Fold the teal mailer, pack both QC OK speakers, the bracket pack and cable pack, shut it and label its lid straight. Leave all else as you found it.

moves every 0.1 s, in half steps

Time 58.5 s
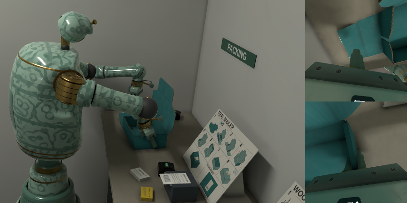C520 R525716670543589513530500404009e508638597 L494699755500600499477499403000e422652758

L490522541500464502500
L490520539500464502500e492508500
L492520539500464500500
L490522539500464500500
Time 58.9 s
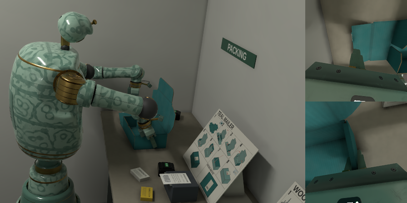C520 R525716670543589513530500404009e508638597 L492703764500600498504498400000e420653759

L490522541502462500500
L491520537502466500500
L496512524500480500500
hold
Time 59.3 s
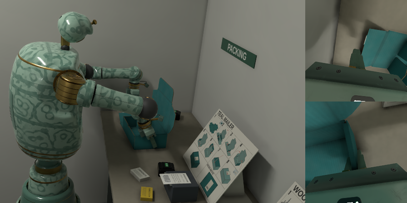C520 R525716670543589513530500404009e508638597 L490707771500600499527499404000e418653759

L502502500
L502502500500500500500
L500502500
Le502516490
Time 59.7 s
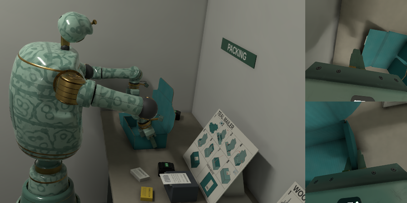C520 R525716670543589513530500404009e508638597 L489707771500600499527499404000e418653759

Le505530481
L502502500e508536475
Le511536474
Le512536470
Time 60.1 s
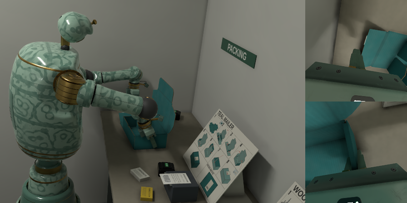C520 R525716670543589513530500404009e508638597 L490707771500600498527498404000e420660754

Le511528474
hold
hold
hold
